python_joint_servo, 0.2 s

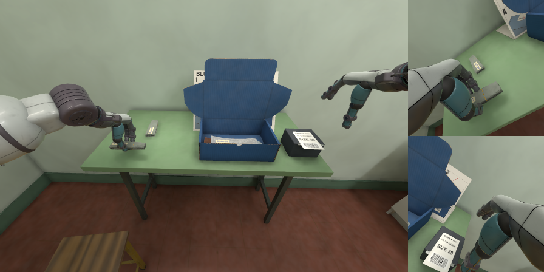R joints 109 78 -60 113 62 -61 39, 768 -440 1005, 26 0 -96, 96 0 26, 119, tips 21 -14 152, 30 130 154, 6 130 154. L joints 109 69 -74 118 57 -69 51, 735 328 853, 0 1 -100, -100 0 0, 29, tips 21 -33 152, 30 -82 154, 6 -84 153. Torso joints 290. Base. Head 2 37. Camera 262 4 1253, 80 3 -60, 3 -100 0
right.servo_j([1.907, 1.363, -1.041, 1.973, 1.081, -1.072, 0.678])
right.gripper.move(0.119)
right.move_thumb(0.021, -0.014, 0.152)
right.move_index(0.030, 0.130, 0.154)
right.move_middle(0.006, 0.130, 0.154)
left.servo_j([1.910, 1.211, -1.284, 2.051, 0.995, -1.205, 0.896])
left.gripper.move(0.029)
left.move_thumb(0.021, -0.033, 0.152)
left.move_index(0.030, -0.082, 0.154)
left.move_middle(0.006, -0.084, 0.153)
torso.move(0.290)
base.move(0.000, 0.000, 0.000)
head.move(0.035, 0.645)

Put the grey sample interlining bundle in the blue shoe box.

right.servo_j([1.903, 1.363, -1.043, 1.972, 1.079, -1.068, 0.678])
right.move_middle(0.006, 0.130, 0.155)
left.servo_j([1.950, 1.132, -1.292, 2.055, 0.985, -1.278, 0.952])
left.gripper.move(0.014)
left.move_thumb(0.024, -0.056, 0.145)
left.move_index(0.030, -0.067, 0.149)
left.move_middle(0.006, -0.077, 0.151)
torso.move(0.291)
